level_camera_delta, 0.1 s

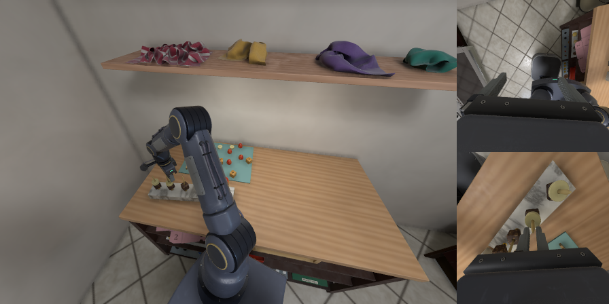R -299 649 488, 1 100 0, -67 0 74, 13. L -465 292 -131, 0 100 0, 44 0 90, 110. Base. Head -64 43. Camera 1576, 0 69 73, 100 0 0

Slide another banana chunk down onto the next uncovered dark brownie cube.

R523496526500500500528 L500500500500500500500 B500500500
